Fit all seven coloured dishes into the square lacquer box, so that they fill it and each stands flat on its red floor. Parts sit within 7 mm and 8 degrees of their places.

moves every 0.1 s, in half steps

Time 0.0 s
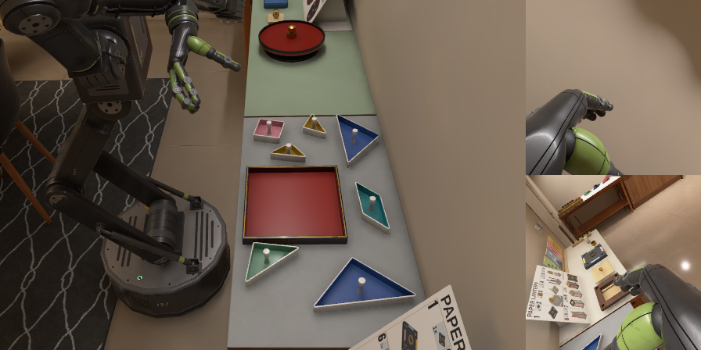C545 R474621436573548451439512421096t515488623i521606624m504606625r487607622l472604602e400577434 L482608518546501411415528456096t515512623i521394624m504394625r487393622l472396602e467658605

R498498502 L498498502
B500498500
B500491500
B500482500
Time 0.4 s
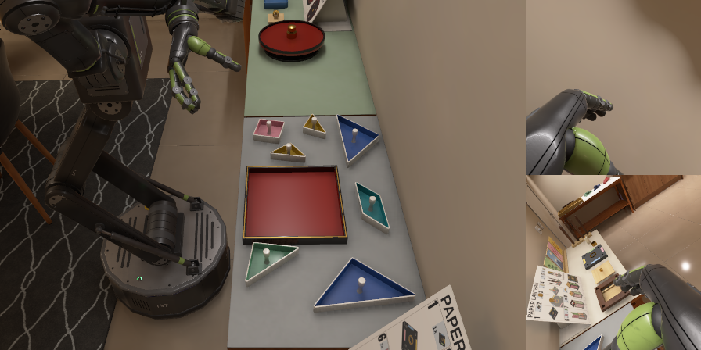C545 R474621435573548451439512421096t515488623i521606624m504606625r487607622l472604602e400577432 L482608517546500411415527456096t515512623i521394624m504394625r487393622l472396602e467658603

B500473500
B501465500
B501458500
B501452500
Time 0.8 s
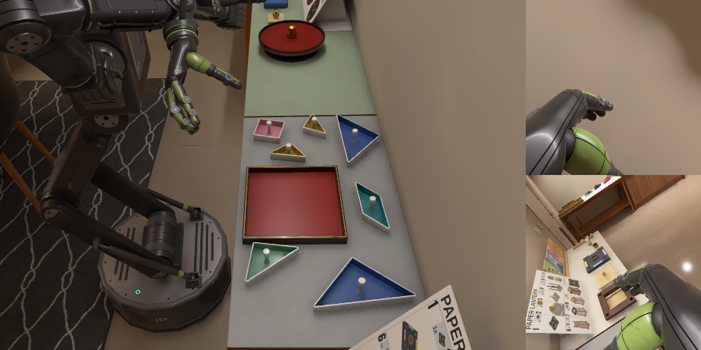C545 R475621418573548451439512421096t515488623i521606624m504606625r487607622l472604602e402577418 L484608500546501411414527456096t515512623i521394624m504394625r487393622l472396602e469658589

R498498500 B500448500
B500445500
B501443500
L496498502 B501442500
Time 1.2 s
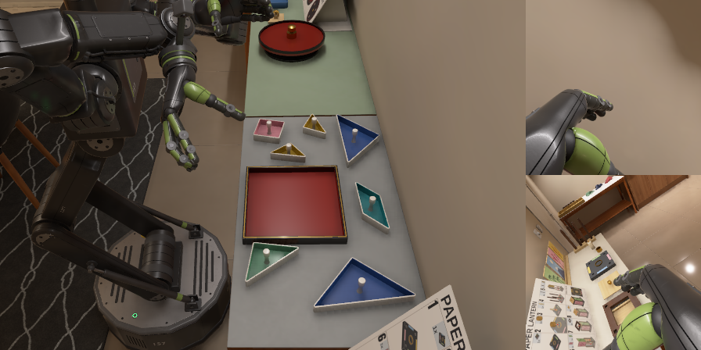C545 R477621397573548451439512421096t515488623i521606624m504606625r487607622l472604602e404577395 L486608478546501411415528456096t515512623i521394624m504394625r487393622l472396602e471658565

B501443500
B500446500
B500450500
B500455500
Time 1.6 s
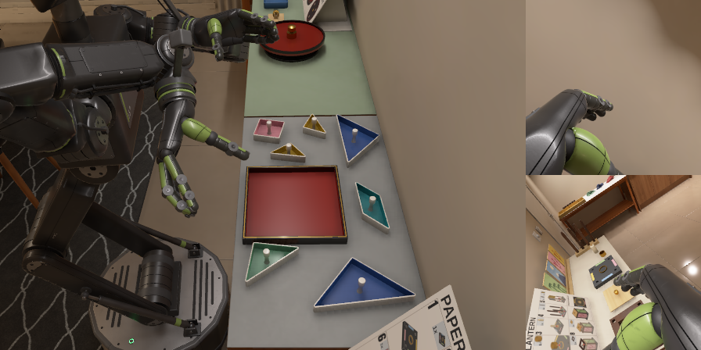C545 R480622372573548451439512421096t515488623i521606624m504606625r487607622l472604602e406577371 L488608454546501411414527456096t515512623i521394624m504394625r487393622l472396602e473658542

B501461500
B501469500
B500477500
B500485500
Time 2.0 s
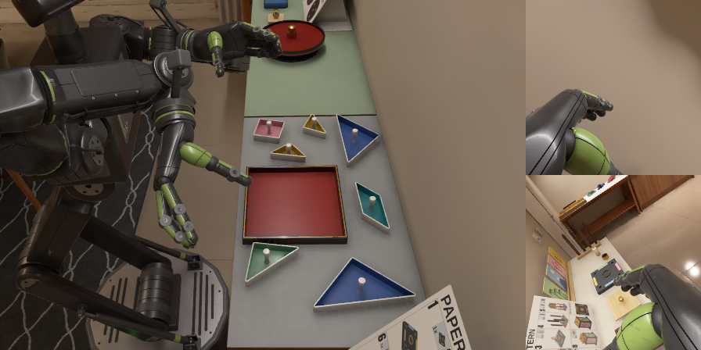C545 R481622358573548451439512421096t515488623i521606624m504606625r487607622l472604602e407577358 L489608439546501411414527456096t515512623i521394624m504394625r487393622l472396602e474658528

hold
hold
hold
hold
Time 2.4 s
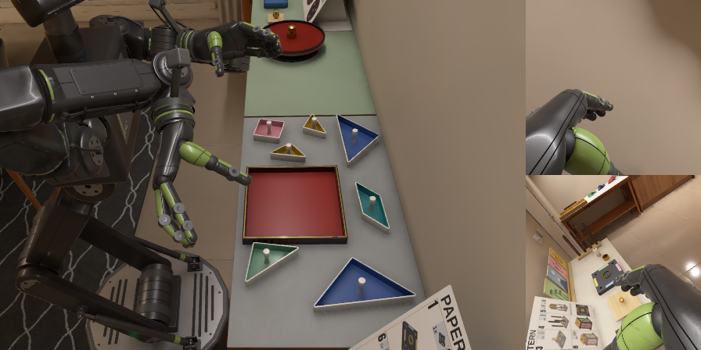C545 R481621358573548451439512421096t515488623i521606624m504606625r487607622l472604602e408577356 L489608440546501411415527456096t515512623i521394624m504394625r487393622l472396602e474658527

hold
hold
hold
hold
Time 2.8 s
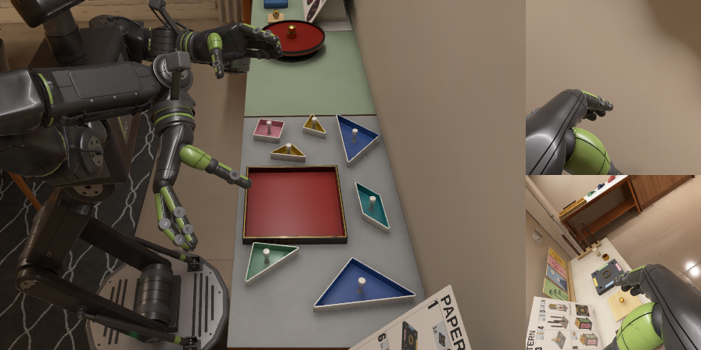C545 R481621357573548451439512421096t515488623i521606624m504606625r487607622l472604602e407577355 L489608439546501411415528456096t515512623i521394624m504394625r487393622l472396602e474658526

hold
hold
hold
Li499500500m500507500r500502500
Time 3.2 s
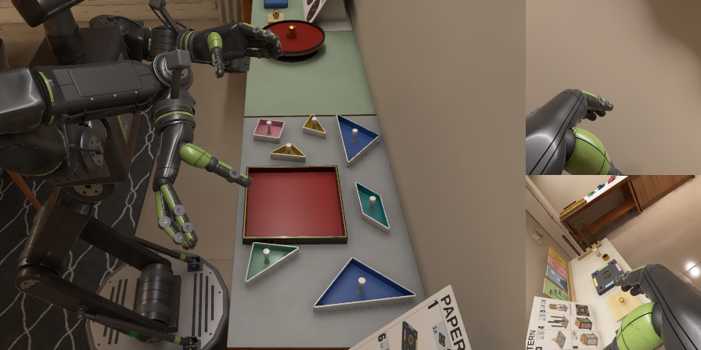C545 R481621357573548451439512421096t515488623i521606624m504606625r487607622l472604602e407577356 L489608439546501411415527456096t515512623i521394624m504394625r487393622l472396602e474658526

Li497500500m500533494r500520501l501508504
Li495500500m501555473r501551487l503537506
Li495500500m502551457r502562458l507561486
Lm502527461r502542447l506553460
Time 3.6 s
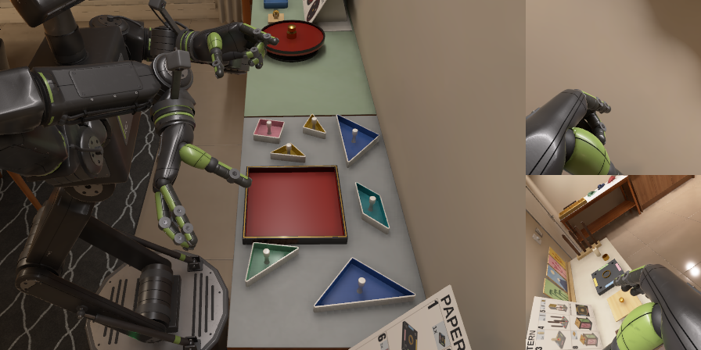C545 R481621357573548451439512421096t515488623i521606624m504606625r487607622l472604602e407577356 L489608439546501411414527456075t515512623i516395624m505448600r488446607l474435607e474658526

Lm501508478r502515463l505526456
Lm500502492r501501486l501504474
Lm500501495l500500492
Lr500500498l500500498
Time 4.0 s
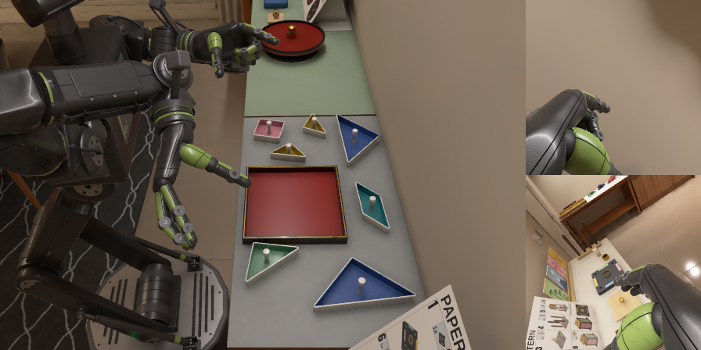C545 R481621357573548451439512421096t515488623i521606624m504606625r487607622l472604602e407577356 L489608439546501411415527456072t515512623i515395624m506457576r490460570l479461564e474658526

Rm500499500 Lr500500498l500500498
Ri498500500m500485500r500492501l500499501 Lr500500498
Ri496500500m500453485r500462496l502480507 Lr500500498l500500498
Ri495500500m501445465r502437471l505448498 Ll500500498
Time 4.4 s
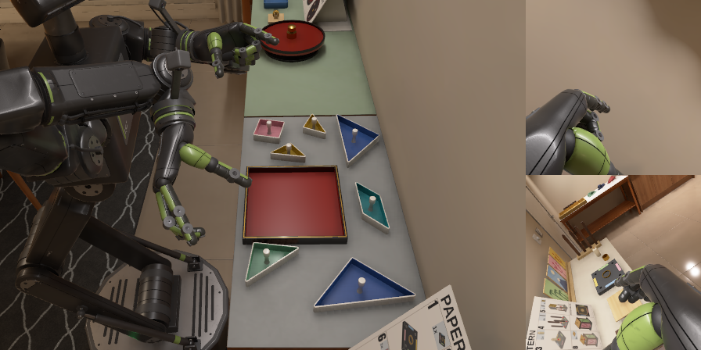C545 R481621357573548451439512421092t515488623i519606624m504585624r487593623l472599605e407577356 L489608439546501411415527456072t515512623i515395624m506457575r490460567l479461562e474658526

Rm502459453r502447450l507438471
Ri498500500m502483465r502474452l505459452
Rm501495483r501496473l502486462 Ll500500499
Rl500500483
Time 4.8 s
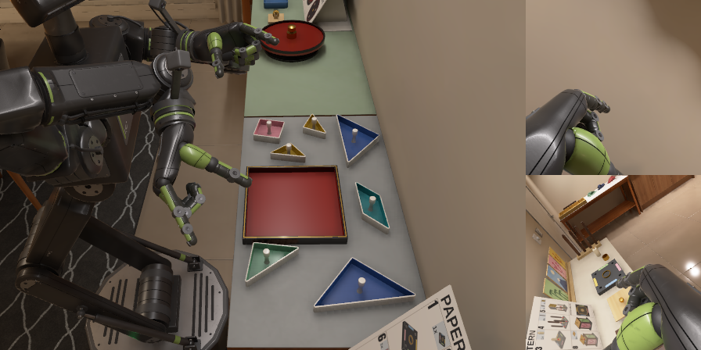C545 R481621357573548451439512421072t515488623i516605624m506544575r490540568l478538563e407577356 L489608439546501411415527456072t515512623i515395624m506457575r490460566l478461560e474658526

Rl500501496
Rm500500499r500500499l500501498
Rr500500499
Rl501500499
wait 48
R500500504504500500500t500502501i500498501 L501506510504498500500t500498501i500504501
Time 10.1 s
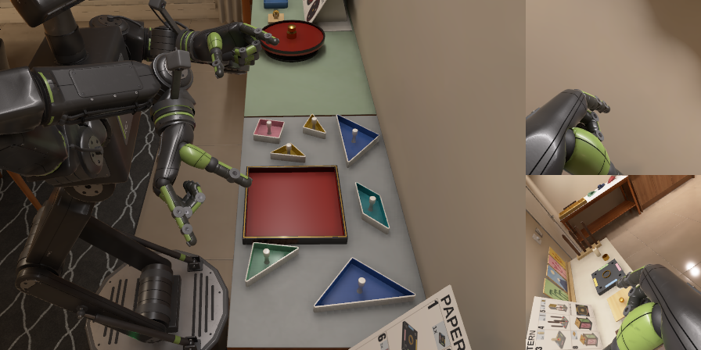C545 R481621357573548451439512421072t515488623i515605624m506544574r490540566l479539560e407577356 L489608439546501411415527456072t515512623i515395624m506457575r490460566l478461560e474658526

R504502506510500503500t500512501i500489501 L507516518510496503500t500488502i500517502
R509504509520498507500i500488501 L518532535518494507500t500488501i500517501
R515508509527498510500t500513501i500487500 L525542550523492509500t500487500i500513500
R519510511533498510500i500488500 L530548558529490510500t500492500i500511500e485494573
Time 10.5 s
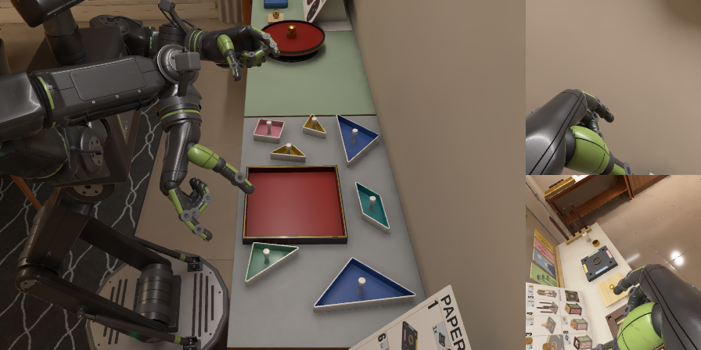C545 R484624359570559461439522424050t515502625i516590625m506544574r490540566l479539560e408579353 L494617447550516415415530456048t515498627i515413625m506457575r490460566l478461560e472659534

R521512511535496510500t500506498i500486500 L532552562533492510500i500513500
R519512511535496510500t500509499i500487500 L534552564535492510500t500496498i500512500
R519512511538498508500t500511500i500488500 L532550564535492510500t500491500i500511500
R519512511538498508500t500512500i500490500 L532548566535494510500t500489500i500505500
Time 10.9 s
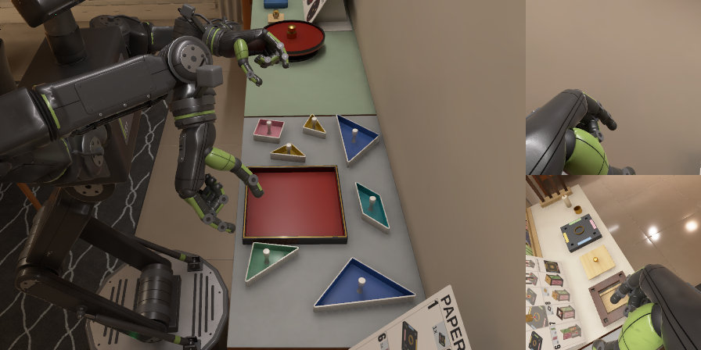C545 R489628362566573480438538431031t515512624i516574625m506544574r490540566l479539560e411584349 L502629461553541426415535459033t515490625i515428625m506457575r490460566l478461560e467657550

R519514509538498508500t500511500i500496500 L530548568535494510500t500489500i500505500e466486566
R519514511538498506500t500509500i500496500 L530550570535494510500t500490500e464482562
R519512511536500506500t500499500 L530550570535494510500t500494500i500501500e462484560
R517512509536500506500t500503500i500491499m500500498r500500498l500501498 L528550570536494508500t500497499i500506499m500500499r500499499e463486550
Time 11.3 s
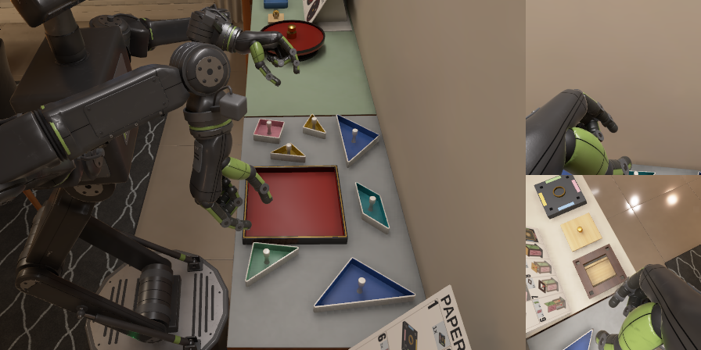C545 R493631364562578499436550442020t515521624i516570625m506544574r490540566l479539560e414589345 L509640475552561440414538465021t515480625i515431625m506457575r490460566l478461560e459654564

R517514509538500504500t500501500i499499500m500500501r500500499l500501500 L526552570536494508500t500496500i500501500m500499500r500499500
R519516509538500504500t500507499i500497499m500500499l500500499 L526554570535494510500i500503499m500499500
R517514509538502504500t500503500i500503500m500500501r500500501l500500501 L526554568535494512500t500493499i500506499m500500498r500500498l501499498
R517512511538502502500 L524554566535494512500t500499500i499500500m501500500r500501500l501500500
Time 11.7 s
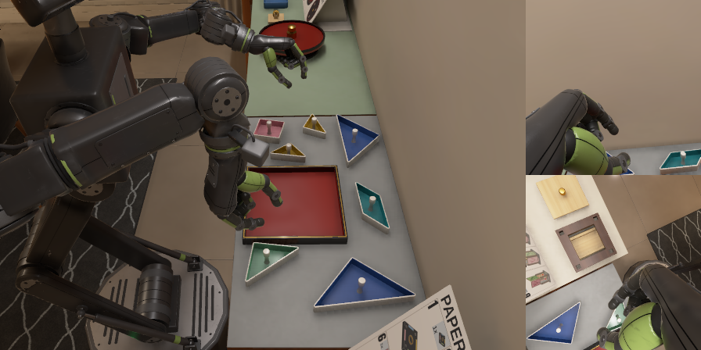C545 R498635367559577524433564461015t515525624i516567625m506544574r490540565l479539559e418595341 L515654492548580463413540472013t515474624i516436624m506457573r490460565l479461559e452653572

R517514511538504502500i499503501l500500501 L524558564535494512500i500497501m500500501
R517514509536504502500 L524560564533496512500t500501501i500495501r500500501l500500501
R517514509536504500500 L524562560533496514500e487494513
R515514511538506500500 L522562557533496516500
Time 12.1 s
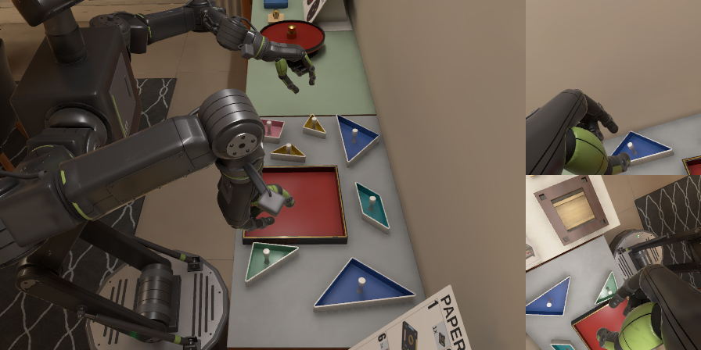C545 R502638370559570540431570480017t515524624i515569626m506543574r490540566l478539560e420602337 L520667504541590484410538479016t515475625i516432626m506456575r490460566l479461559e448652576

R515516509538506500500 L523564556533496516500
R515516509536506498500 L523568554533498518500
R513514511536508498500 L523570550531498520500
R513514513538510498500 L521572549531498520500
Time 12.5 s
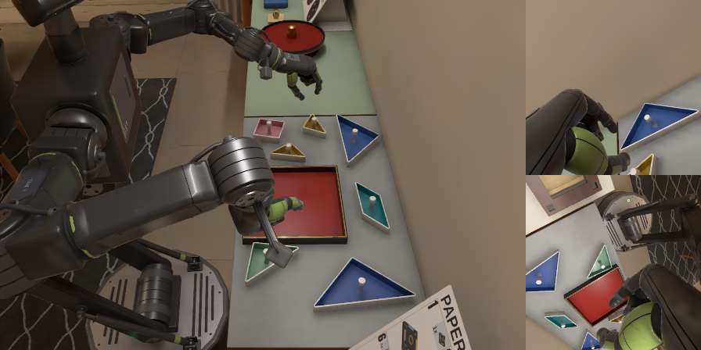C545 R506641372563554556431572507017t515524624i515569626m506543574r490540566l478539560e421610334 L526684518527596510405528486016t515475625i516431626m506456575r490460566l479461559e449653575

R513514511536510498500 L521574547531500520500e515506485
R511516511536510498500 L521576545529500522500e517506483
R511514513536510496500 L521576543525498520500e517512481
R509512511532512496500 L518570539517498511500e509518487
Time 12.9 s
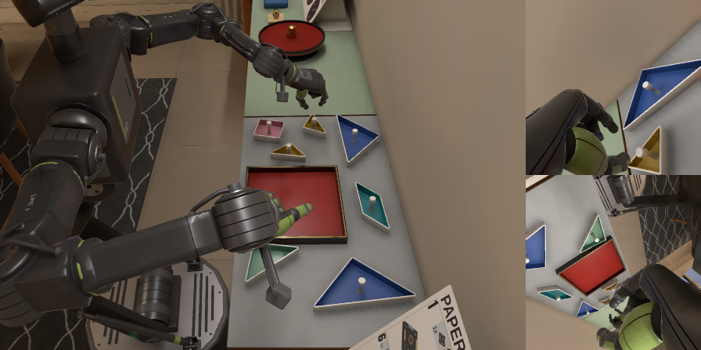C545 R509644374568539562434569529017t515524624i515569626m506543574r490540566l478539560e420621330 L530699527513595528402516490016t515475625i516431626m506456575r490460566l479461559e452655572

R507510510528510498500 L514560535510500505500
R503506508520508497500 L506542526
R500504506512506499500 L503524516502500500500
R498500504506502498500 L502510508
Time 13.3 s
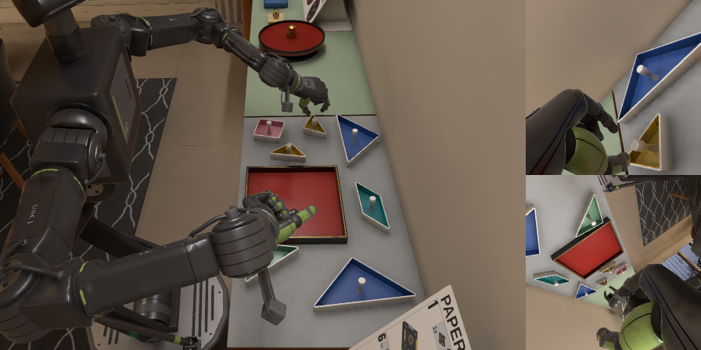C545 R511646376573528563437564544017t515524624i515569626m506543574r490540566l478539560e419629329 L532709533510594533402514490016t515475625i516431626m506456575r490460566l479461559e451658571

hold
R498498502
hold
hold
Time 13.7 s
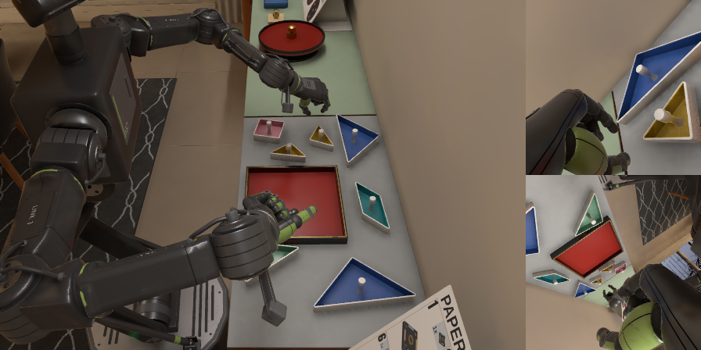C545 R511646376573527563438564545017t515524624i515569626m506543574r490540566l478539560e419629329 L533709533510594533402514490016t515475625i516431626m506456575r490460566l479461559e451658571

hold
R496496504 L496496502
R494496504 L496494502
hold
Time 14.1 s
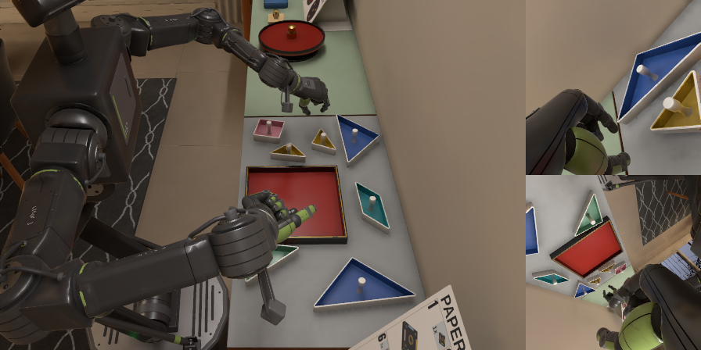C545 R511646376573527563438564545017t515524624i515569626m506543574r490540566l478539560e419630329 L532709533511594533402515490016t515475625i516431626m506456575r490460566l479461559e451658571

hold
hold
R500500504504502500500 L500500492
R502504506510506499500 L503500478500498500500
R503512508518510499500 L509500454500496500500
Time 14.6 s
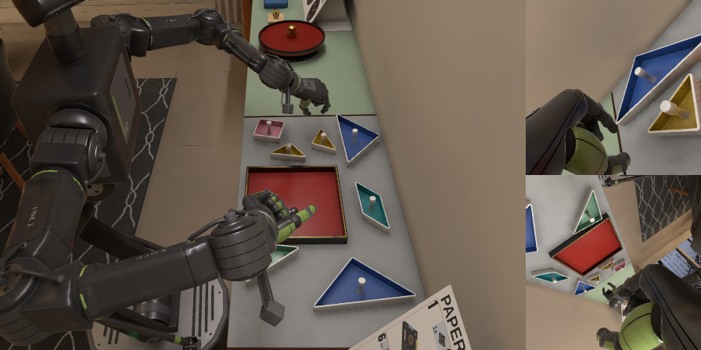C545 R511646377574524563439563548017t515524624i515569626m506543574r490540566l478539560e418632328 L533709531510594533402514490016t515475625i516431626m506456575r490460566l479461559e453659570

R505518510526514498500 L516500437500496500500
R509522513530516498500 L516500433500496500500e541506446
R511522515530518498500 L514498441500496500500e537500450
R509522517530520498500 L508498460500496498500
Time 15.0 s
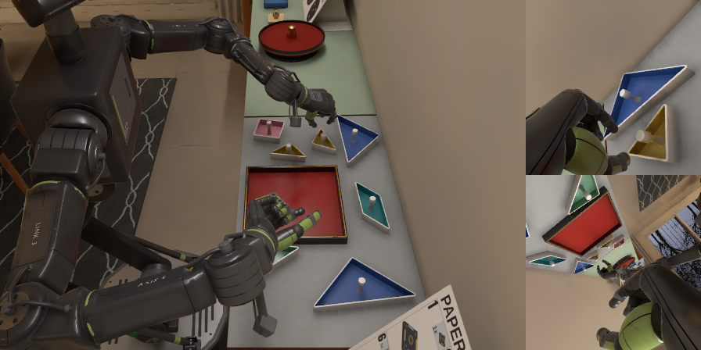C545 R514651379582511557446551567017t515524624i515569626m506543574r490540566l478539560e416646328 L537709517509594533402514486016t515475625i516431626m506456575r490460566l479461559e461660559

R507520518530520498500e481566509 L503500478
R507516516528520500500 L498498492
R507514514524518501500 L498498498
R505510510518514501500
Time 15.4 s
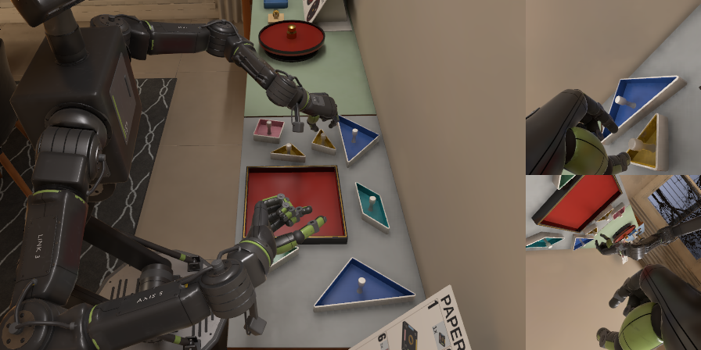C545 R517655381589500545458535583017t515524624i515569626m506543574r490540566l478539560e412659330 L537709514509594534402515485016t515475625i516431626m506456575r490460566l479461559e463660556

R502506506512508501500
R500502504506504500500
hold
hold
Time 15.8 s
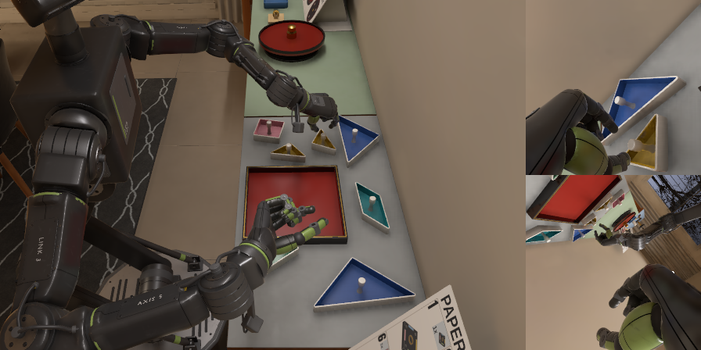C545 R517656382591498541461530587017t515524624i515569626m506543574r490540566l478539560e411662331 L537710513509594534402515486016t515475625i516431626m506456575r490460566l479461559e463661556

hold
R498500504502502500500 L498508502
R498504504508506502500 L498518502500502502500t500493500i500505500
R500512506514512507500 L498530502
R503518508519518509500 L498534502t500493500i500505500
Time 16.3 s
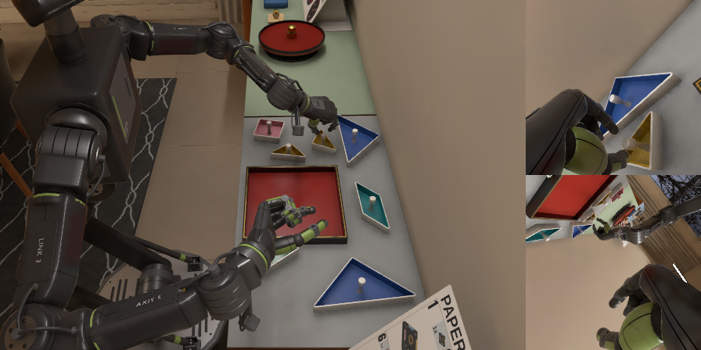C545 R518657382592498538464526589017t515524624i515569626m506543574r490540566l478539560e410664332 L537712514509594534402514486012t515472625i516433626m506456575r490460566l479461559e462662555

R503520510523522509500 L498530500t500494500i500506500
R503522510525526512500 L498522500t499495500i500506500
R503522510525528514500 L498512502t499499500i500506500
R505522510523528513500 Lt500496498i500504498m500500499
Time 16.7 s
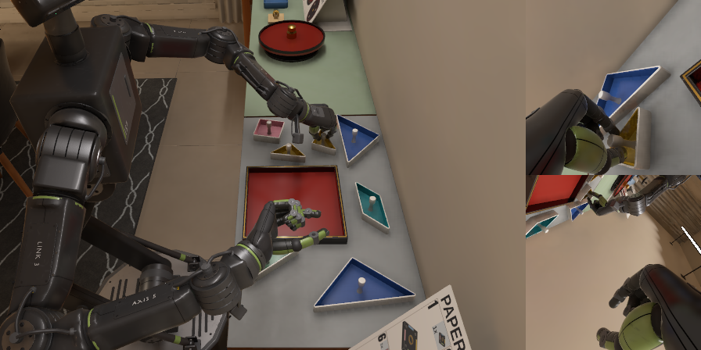C545 R519663384598501518482504598017t515524624i515569626m506543574r490540566l478539560e405669334 L537719513509594534402514487004t514466625i515439626m506456575r490460566l479461559e462665554

R505522510521528511500 Lt502491497i502508497m500500497r500500498l500500498
R505522512521528511500 Lt502489497i502509497r500500497
R505522512521528513500 Lm500500497l501500497
R507522512519528513500 Lt501491497i501509497m500500497r500500497
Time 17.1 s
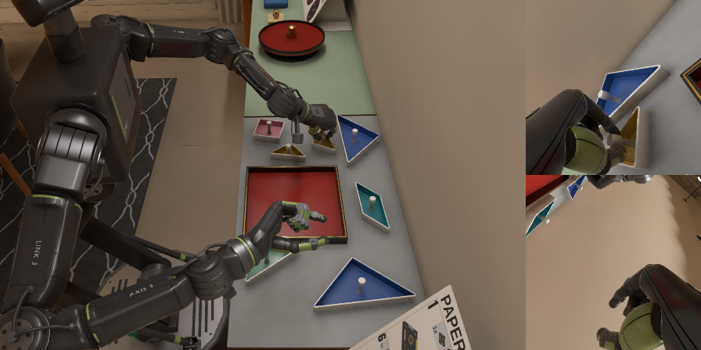C545 R521668385600509498503487599017t515524624i515569626m506543574r490540566l478539560e404667333 L537719513509594534402514486003t515465624i516439626m506456572r490460564l479461557e462665555

R511522513519530513500 Lm500500497r500500497l501499498
R511522513519530513500 L498498502m500500497l500500498
R511526513519530513500 L498488502m500500497r500500497l500500498
R513528511519530513500 L498476502
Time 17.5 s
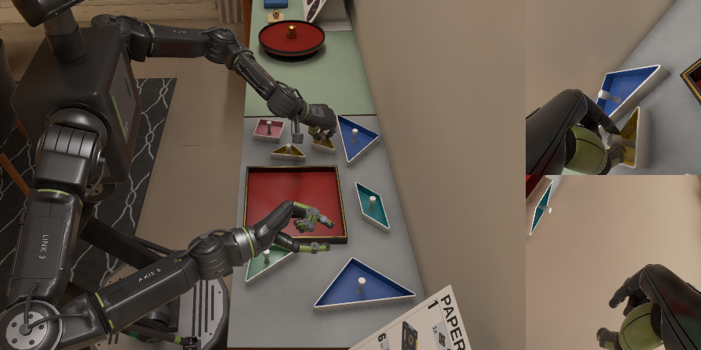C545 R523674386596520481524476594017t515524624i515569626m506543574r490540566l478539560e411659330 L537719513508594534402514486003t515465624i516439625m506456568r491460561l479460555e462665555

R513528509517528511500 L500458500m500500497r500500497l500499498
R513528509513524511500 L500444500
R509522509511516511500 L498440502m500500497r499499498l500499498e508470506
R506514506508508506500 L498448502e508472504
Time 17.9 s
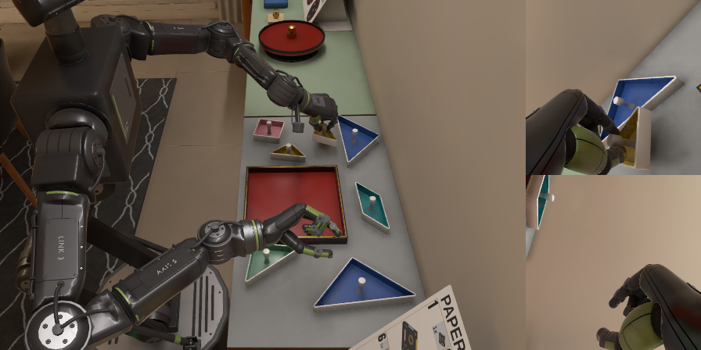C545 R527681387588532464545468583017t515524624i515569626m506543574r490540566l478539560e418664333 L537708513509594533402514487003t515466624i516439625m506456565r490460558l479459552e463660556

R500506504504504502500 L498468502
Lt502491498m500499499r500499499l500499499
R498496502 L498496502
hold
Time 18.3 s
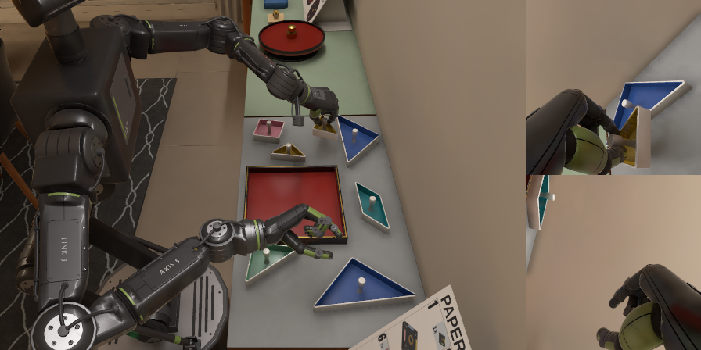C545 R527683387587534463547467582017t515524624i515569626m506543574r490540566l478539560e419666333 L537705513509594534402514487004t516466625i516440625m506455563r490459556l478458551e463658556

R500498502500500502500 L498496500r500498499
R502502504500502504500 L497490492500504500500
R508510506502504508500 L495486480500510500500
R515520511505504516500 L492484461500520500500
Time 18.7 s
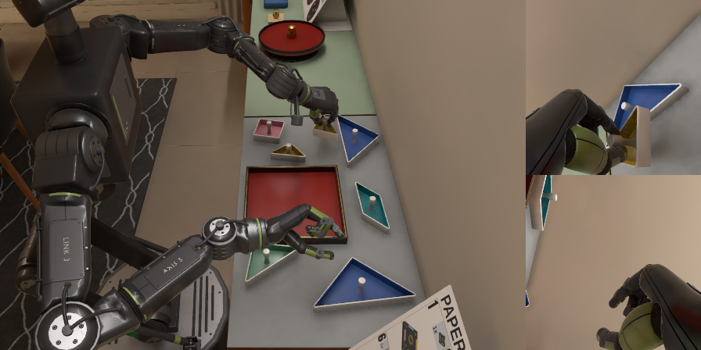C545 R528683388586536463549468581017t515524624i515569626m506543574r490540566l478539560e421666334 L537703512509594533402514489004t516466625i516440625m506455563r490457556l478458551e464658556

R525528516509506523500 L489484447500528500500
R529530518512508529500 L490488441498532500500
R531532518514510531500 L490494441498534500500
R529530516514510531500 L489498445500536500500e504494496
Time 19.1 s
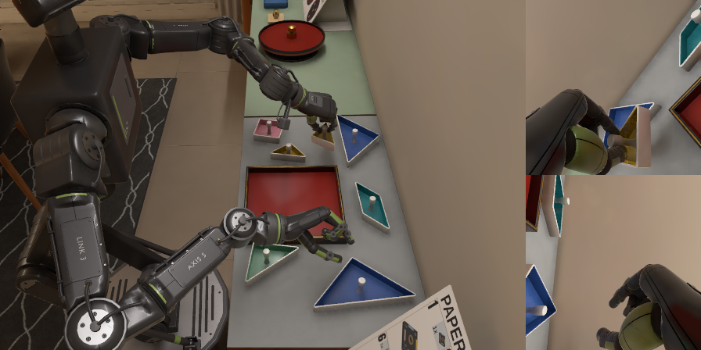C545 R534692390573556461561473575017t515524624i515569626m506543574r490540566l478539560e430670338 L536701499517594530402514513004t516466625i516440625m506455563r490457556l478458551e465658554

R527530512516510529500 L489500449500536500500e502492500
R526526504518508529500 L491496453498536500500
R524524499516506529500 L491496453498536500500
R520524495514502531500 L491498455498536498500
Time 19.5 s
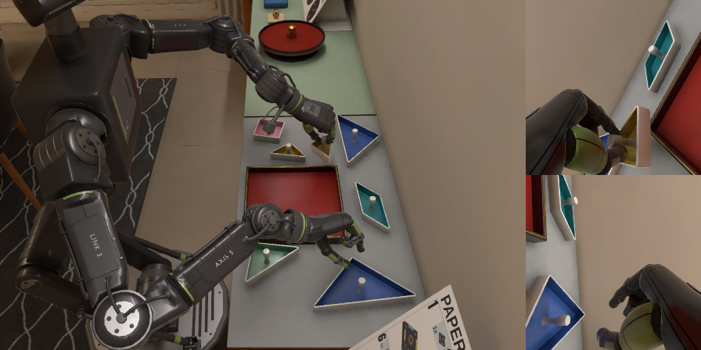C545 R540700391556575465571479568017t515524624i515569626m506543574r490540566l478539560e439671342 L534701487524594524409514539004t516466625i516440625m506455563r490457556l478458551e465656554

R520524495512498533500 L491498457498536498500
R520524495510496535500 L490498459500536500500
R520526495508496533500 L492496459500536500500
R518524495506496528500 L492496459498536500500
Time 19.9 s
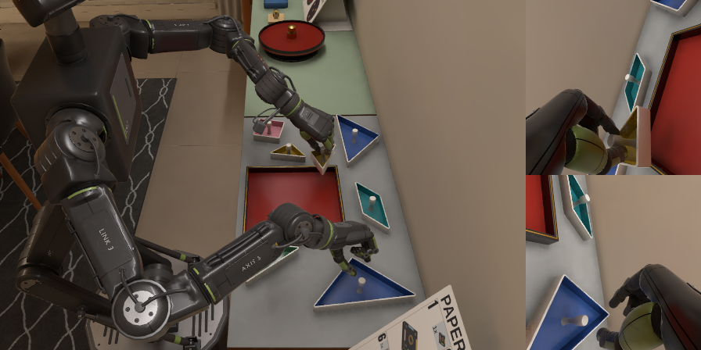C545 R544707390535589472573493568017t515524624i515569626m506543574r490540566l478539560e447668346 L533701477531594517423514562004t516466625i516440625m506455563r490457556l478458551e466656553

R514522499505498522500 L492496459498536500500
R510516501503500516500 L492498461500536500500e508482493
R506512500499500510500 L492498461500536500500
L492496461500536500500
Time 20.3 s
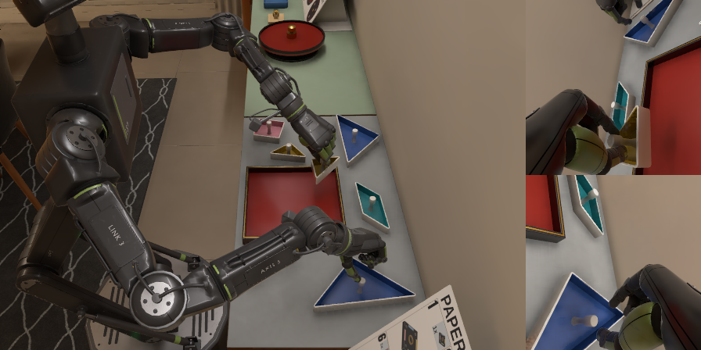C545 R546711389524594474573500568017t515524624i515569626m506543574r490540566l478539560e452669350 L532701469534594509440514579004t516466625i516440625m506455563r490457556l478458551e467653552

L490498459498536502500
L493496457498536502500
R498498500 L493498457500536500500
L493498457500536498500t500490497
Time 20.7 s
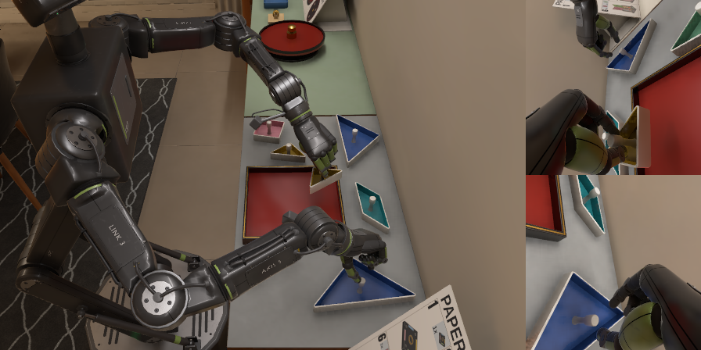C545 R546712389523594474573501568017t515524624i515569626m506543574r490540566l478539560e453669350 L531701458534594499466514593004t516466625i516440625m506455563r490457556l478458551e470651547

L493496457500534500500
L493496453500536500500
L491496449498536500500
L491496445498536500500
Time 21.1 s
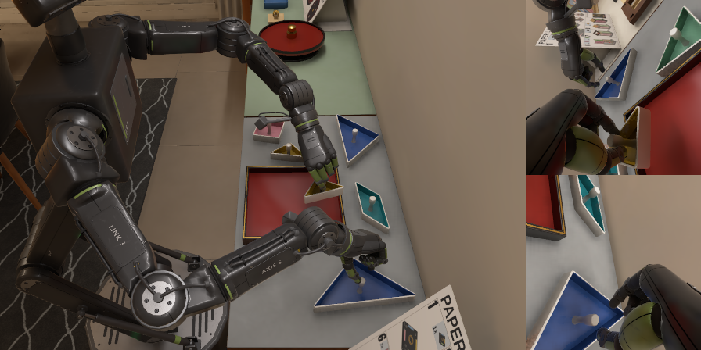C545 R546712389523594474573501568017t515524624i515569626m506543574r490540566l478539560e453669350 L530701447533594490492514599004t515466625i516440625m506455563r490457556l478458551e473652539

L492498441500536498500
L490500439500534498500
L490506441500530500500
L493520455500520500500e504516440
